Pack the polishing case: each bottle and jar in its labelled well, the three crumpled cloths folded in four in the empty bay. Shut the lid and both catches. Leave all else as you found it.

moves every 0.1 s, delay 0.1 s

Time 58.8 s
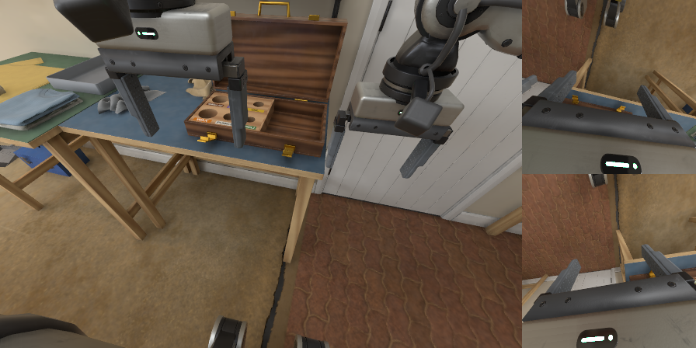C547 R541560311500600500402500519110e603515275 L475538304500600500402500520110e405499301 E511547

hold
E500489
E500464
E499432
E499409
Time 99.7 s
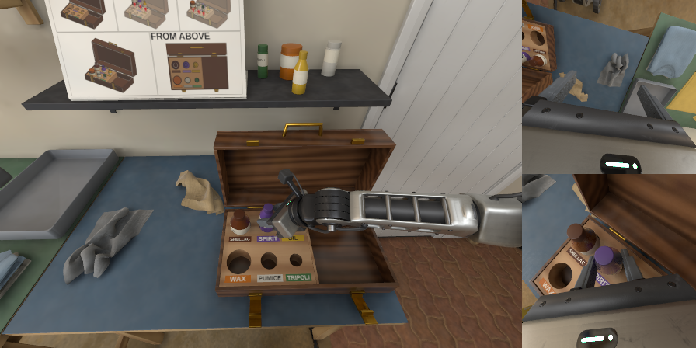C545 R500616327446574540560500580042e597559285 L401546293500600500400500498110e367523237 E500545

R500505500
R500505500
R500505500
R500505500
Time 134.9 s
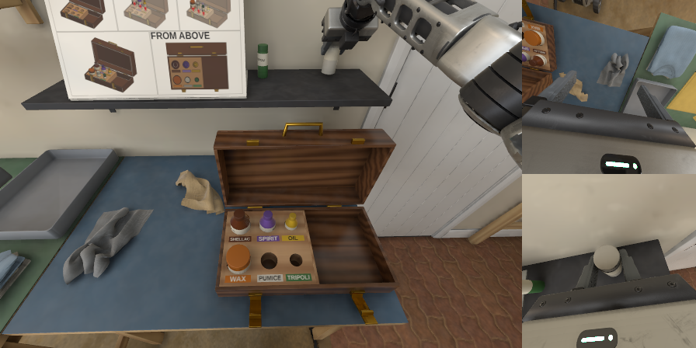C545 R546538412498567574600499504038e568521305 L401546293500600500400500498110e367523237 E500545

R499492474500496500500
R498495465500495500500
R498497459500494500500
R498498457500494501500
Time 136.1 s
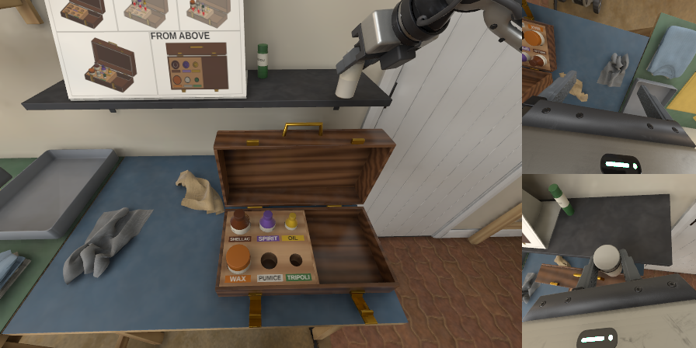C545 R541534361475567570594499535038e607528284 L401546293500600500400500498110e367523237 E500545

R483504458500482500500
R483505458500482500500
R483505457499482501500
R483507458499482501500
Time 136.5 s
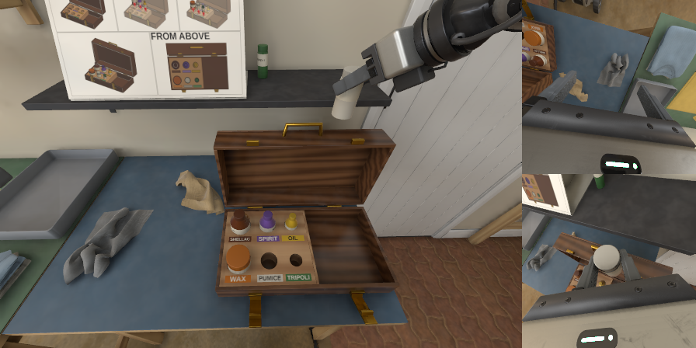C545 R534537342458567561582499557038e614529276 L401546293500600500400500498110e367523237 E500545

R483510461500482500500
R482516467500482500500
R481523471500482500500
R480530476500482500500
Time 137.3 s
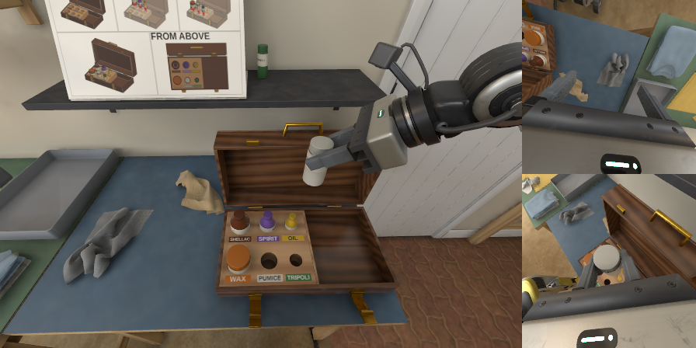C545 R518557317433567530540499591038e618537269 L401546293500600500400500498110e367524237 E500545

R481535481500484500500e495513505
R481536483500487500500e493515507
R482537485500490500500
R482536486500493500500
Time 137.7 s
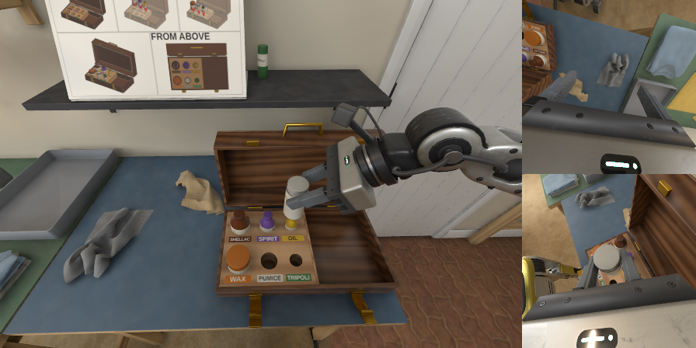C545 R509573309428567515519499598038e615544271 L401546293500600500400500498110e367523237 E500545

R482536487500496500500
R484536488500498500500
R486534489500498500500
R490532492500498500500
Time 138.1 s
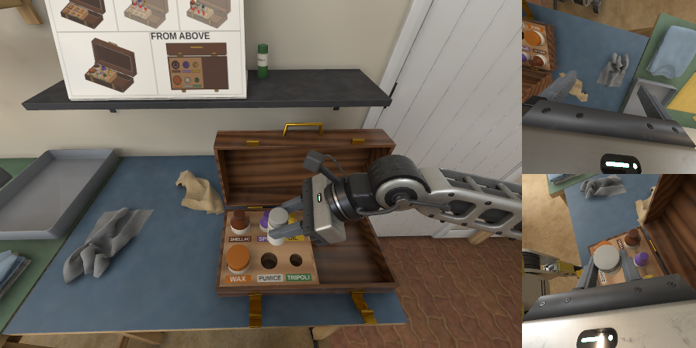C545 R502589303427567510513499599038e611553273 L401546293500600500400500498110e367523237 E500545

R493529496
R497527498
R500525499
R501522500
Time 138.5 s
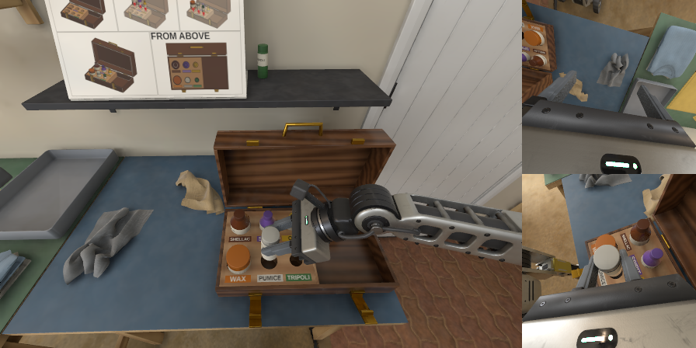C545 R499602301426567509512499599038e608560273 L401546293500600500400500498110e367523237 E500545

R500519500
R500513500
R500508500
hold
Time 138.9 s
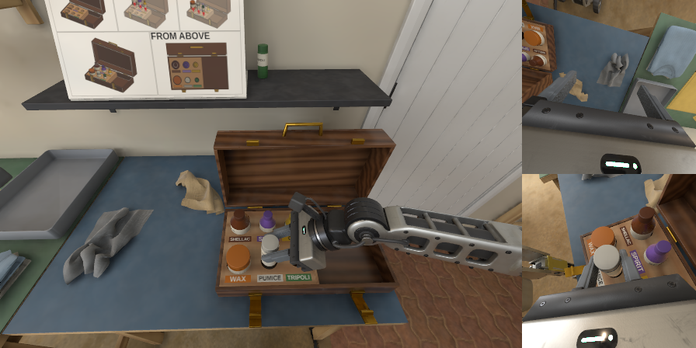C545 R499609301427567509512499599038e607563271 L401546293500600500400500498110e367523237 E500545

hold
hold
R500500500
R501502500e500497502
R501503500500499500500
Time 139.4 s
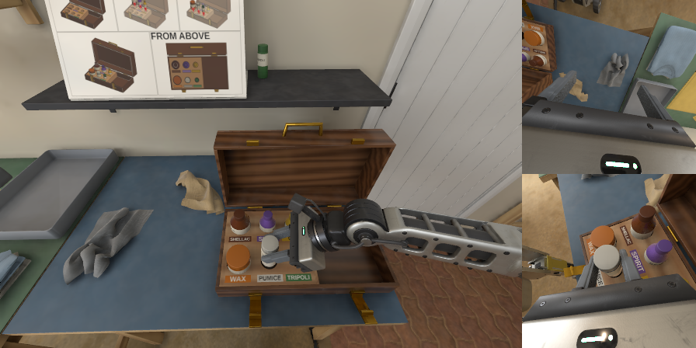C545 R499610301426567509512499599038e607563271 L401546293500600500400500498110e367523237 E500545

R500504500
R500505500499500500500
R500506500
R500506500
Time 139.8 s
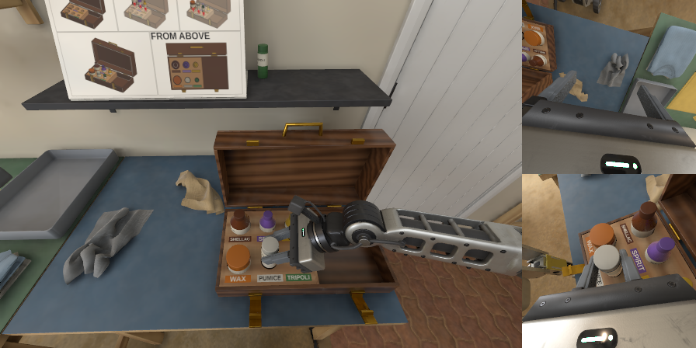C545 R499612301427567508511500599038e607563272 L401546293500600500400500498110e367523237 E500545

R500506500
R500505500
R500505500
R500506500
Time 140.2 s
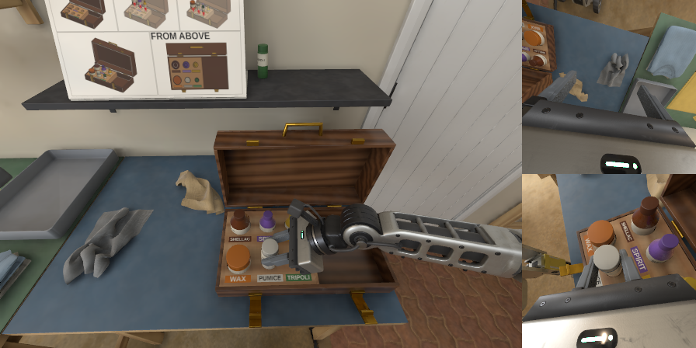C545 R499614301426567508511500599038e606564272 L401546293500600500400500498110e367523237 E500545

R500506500
R500505500
R500505500
R500505500
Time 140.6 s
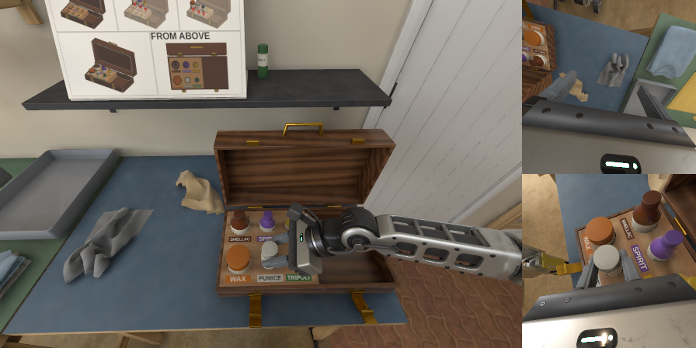C545 R499617301427567508511500599038e606565271 L401546293500600500400500498110e367523237 E500545

R500505500
R500506500
R500506500
R500506500
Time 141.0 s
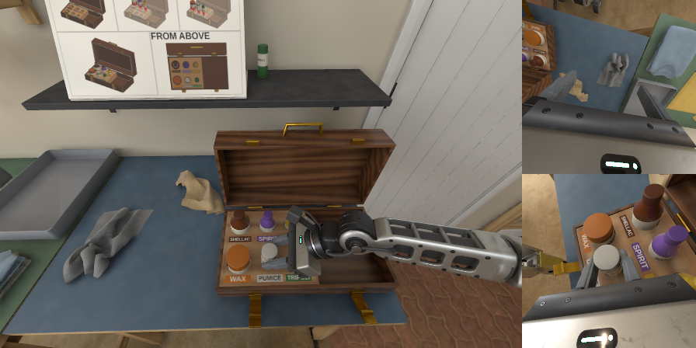C545 R499620301427567508511500599038e605566271 L401546293500600500400500498110e367523237 E500545

R500505500
R500505499
R500505499
R500504500
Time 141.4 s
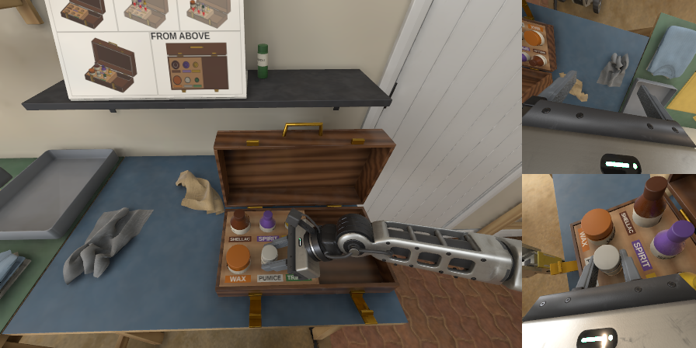C545 R499622301426567508511500599038e605567271 L401546293500600500400500498110e367523237 E500545

R501503501
hold
hold
hold
R500500500500500500514
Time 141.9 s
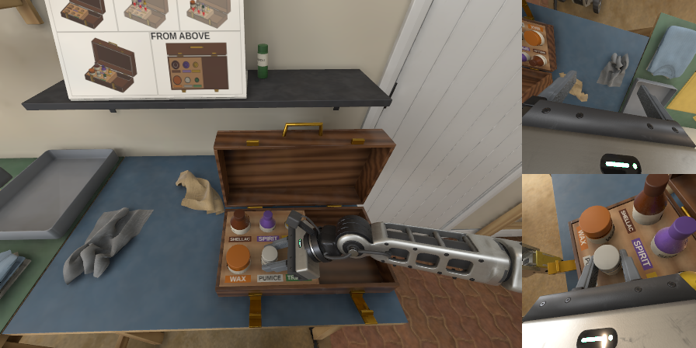C545 R499623301427567508511500599038e605567271 L401546293500600500400500498110e367523237 E500545

hold
hold
hold
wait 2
R501496499
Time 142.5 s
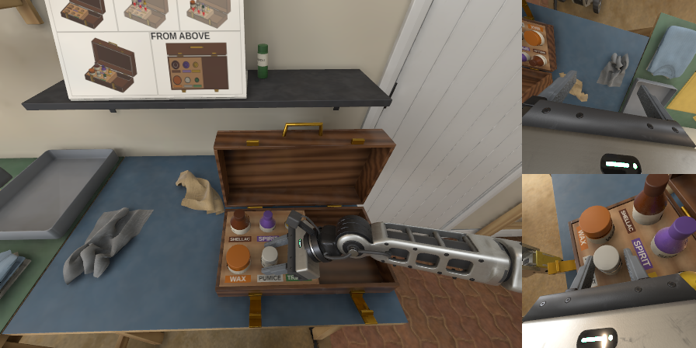C545 R499623301426567508511500599052e605567271 L401546293500600500400500498110e367523237 E500545

R502492499
R505486500
R507480499
R508475499
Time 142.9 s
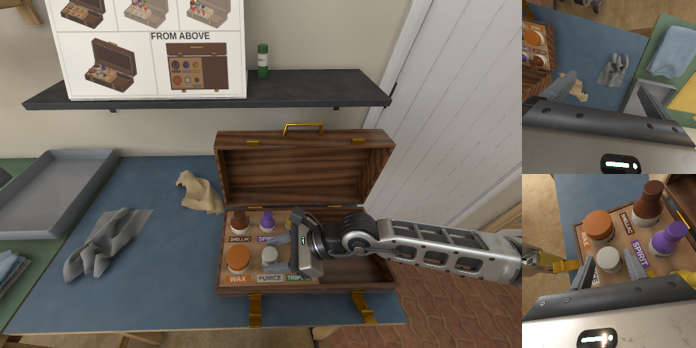C545 R501618301427567508511500599052e606566270 L401546293500600500400500498110e367523237 E500545

R509471499
R511468501
R512466504500501501500
R513464508500502501500e512477497
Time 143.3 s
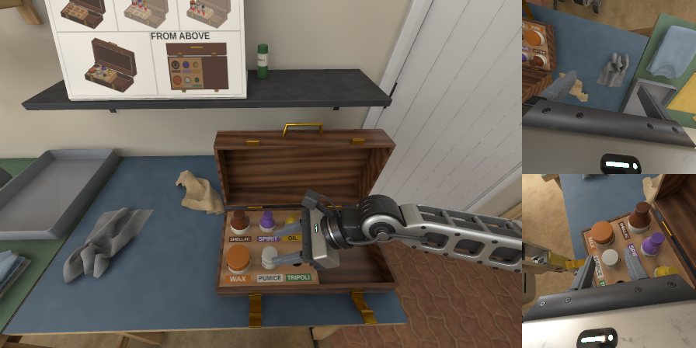C545 R506605301426567509512500599052e611559269 L401546293500600500400500498110e367523237 E500545

R515462511500503501497
R516460513500504501500
R516458515500504501500
R515458517500505501500
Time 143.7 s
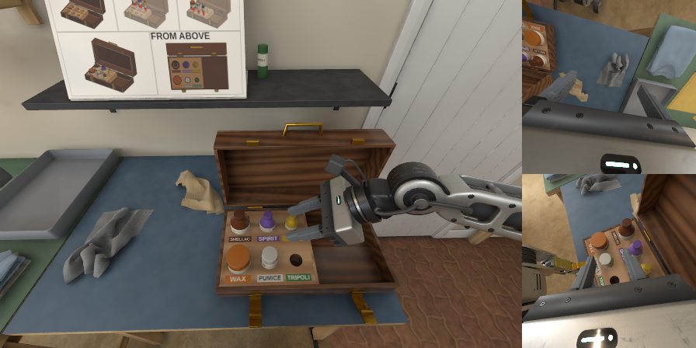C545 R512588306426566513517500599049e616549266 L401546293500600500400500498110e367523237 E500545

R515459518500507501500
R513459520500509500500
R512459522500510500500
R510459524500512500500
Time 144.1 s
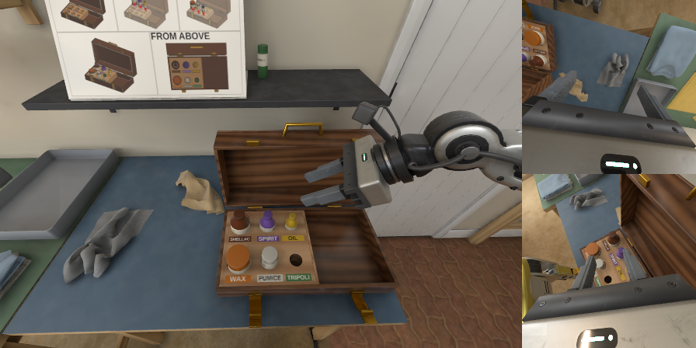C545 R518570315428566521528500596049e619542265 L401546293500600500400500498110e367523237 E500545

R510460525500514500500
R509460526501514500500
R509460527501514500500e495483512
R507463528500514500500e493483515
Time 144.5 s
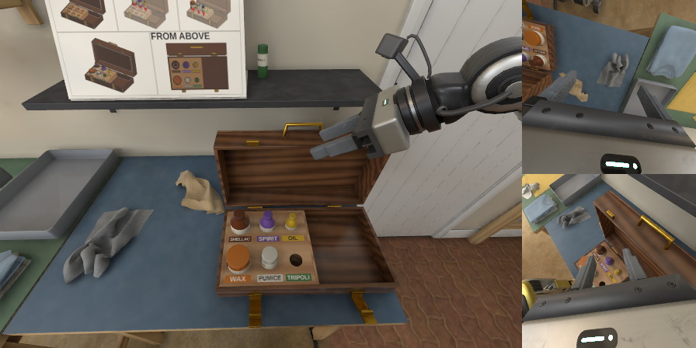C545 R523552326433566536547500588049e618536268 L401546293500600500400500498110e367524237 E500545

R504467531500514500500e490488519
R500472536500514500500
R496476540500514500500
R493479542500515500500
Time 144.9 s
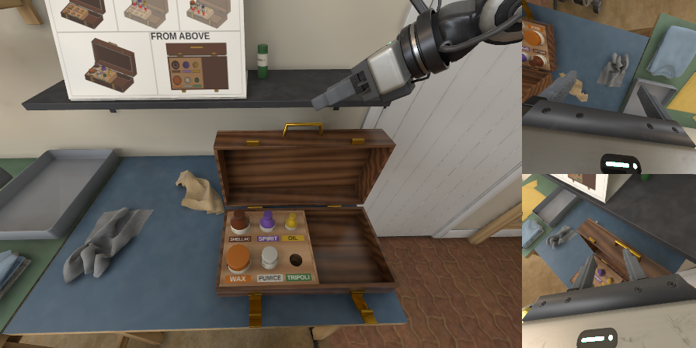C545 R524538340442566549565500576049e613530277 L401546293500600500400500498110e367524237 E500545

R491481543501515500500
R490483544501514500500
R489485544500513500500
R487489544500511500500
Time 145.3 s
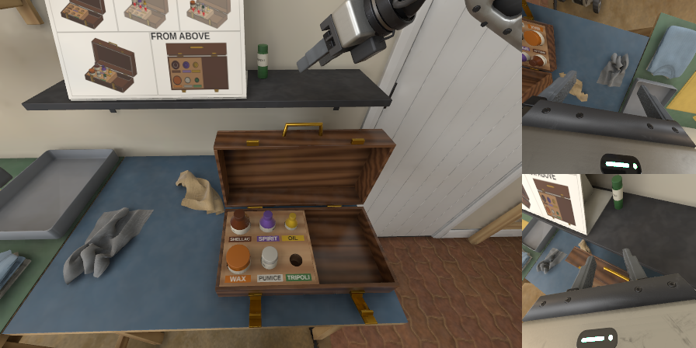C545 R520530359454566560579500561049e601525289 L401546293500600500400500498110e367523237 E500545

R485493543501508500500
R482499542501505500500
R480503542
R479506540
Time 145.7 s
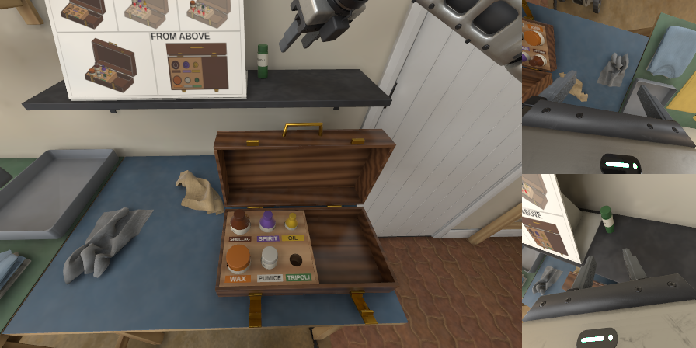C545 R513527378461566564585500552049e586521299 L401546293500600500400500498110e367523237 E500545

R480508536
R483510531
R486511527
R487513523
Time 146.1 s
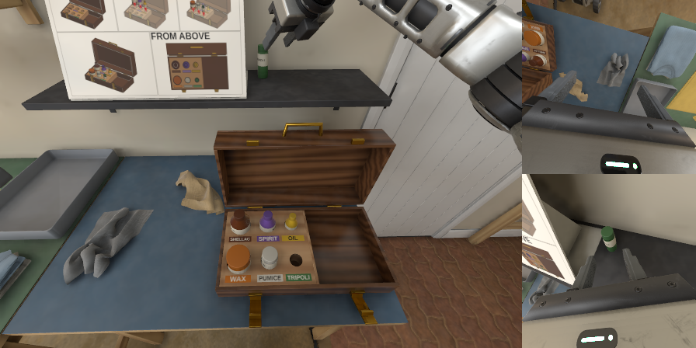C545 R504530393461566564586500552049e570520305 L401546293500600500400500498110e367523237 E500545

R488514520
R489514519
R489513518
R490511516
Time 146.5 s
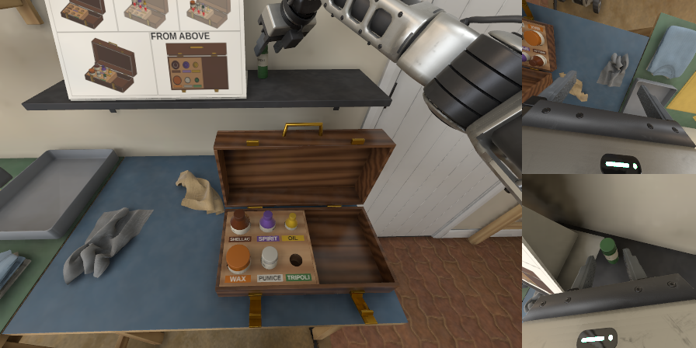C545 R499536402461566564585500552049e558521307 L401546293500600500400500498110e367523237 E500545

R492509514
R495506510
R497504506
hold
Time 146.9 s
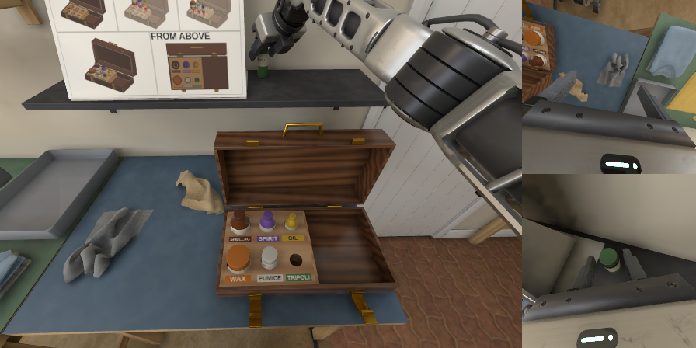C545 R496540407461566564585500552049e546520307 L401546293500600500400500498110e367523237 E500545

hold
R500500500
hold
R500500500500500500495
R500500500
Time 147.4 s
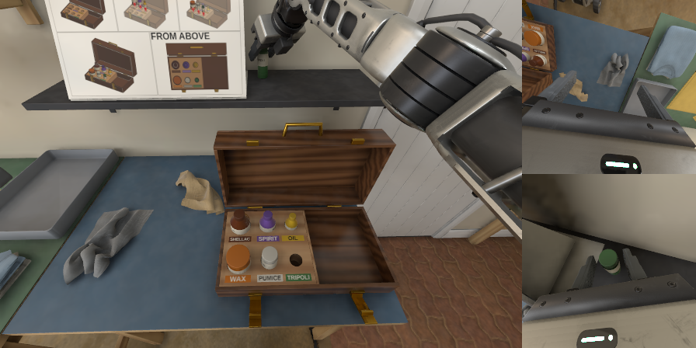C545 R496540407461565565585500552049e544520306 L401546293500600500400500498110e367523237 E500545

R500500500500500500495
hold
R500500500500500500495
hold
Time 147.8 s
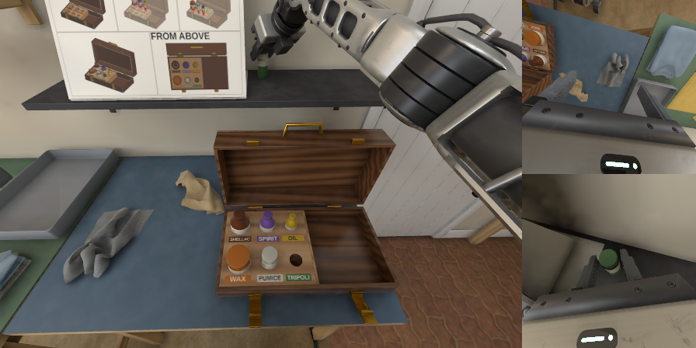C545 R496540407461565565585500552040e544520306 L401546293500600500400500498110e367523237 E500545

R500500500500500500495
hold
R500500500500500500495
hold
